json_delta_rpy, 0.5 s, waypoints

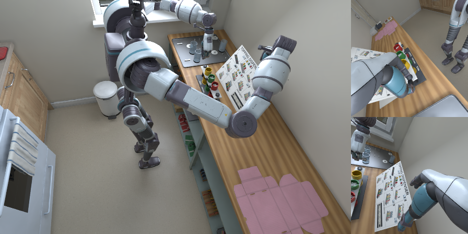R 723 -194 1229, 0 -1 -100, 64 77 0, 119, tips 21 -14 152, 30 130 154, 6 130 155. L 550 197 1034, 2 18 -98, 12 98 18, 6, tips 22 -39 153, 25 -74 155, 9 -56 78. Base. Camera -134 -870 2012, 24 51 -83, 94 -34 7

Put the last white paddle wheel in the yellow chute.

{"right": {"position": {"x": 0.5, "y": -0.4, "z": 1.2}, "rotation": {"roll": 0.1, "pitch": -0.1, "yaw": 0.0}, "thumb": {"thumb_x": -0.1, "thumb_y": 0.1, "thumb_z": 0.0}}, "left": {"position": {"x": -32.1, "y": -104.2, "z": -3.0}, "rotation": {"roll": -0.4, "pitch": 0.3, "yaw": -0.7}, "grip": 0.00, "thumb": {"thumb_x": 3.2, "thumb_y": -17.1, "thumb_z": -5.1}, "index": {"index_x": 2.0, "index_y": 15.2, "index_z": -6.0}, "middle": {"middle_x": 0.0, "middle_y": 0.0, "middle_z": -0.1}}, "base": {"forward": -0.1, "left": -0.1, "turn_left": 0.0}}
